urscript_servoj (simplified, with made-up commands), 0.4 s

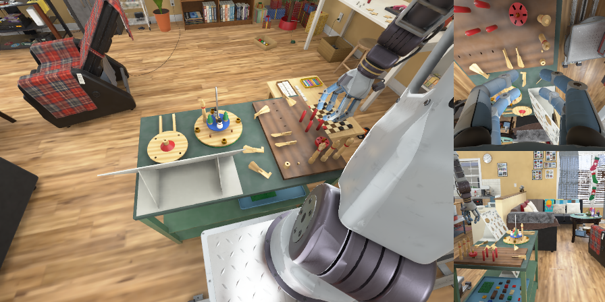R joints 43 26 115 17 48 133, 600 -268 273, 5 25 -97, -99 15 -1, 34, tips 18 -25 147, 18 25 147, -18 25 147, -18 -25 147. Torso joints 504. Base. Camera 230 174 703, 55 -13 -82, -22 -98 0
servoj([0.7472, 0.4596, 2.0132, 0.2996, 0.8342, 2.3277])
rq_move(187)
set_thumb([0.018, -0.025, 0.147])
set_index([0.018, 0.025, 0.147])
set_middle([-0.018, 0.025, 0.147])
set_ring([-0.018, -0.025, 0.147])
set_torso([0.504])
set_base([0.000, 0.000, 0.0000])

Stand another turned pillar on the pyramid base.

servoj([0.8304, 0.5272, 2.1974, 0.4854, 0.5473, 2.3713])
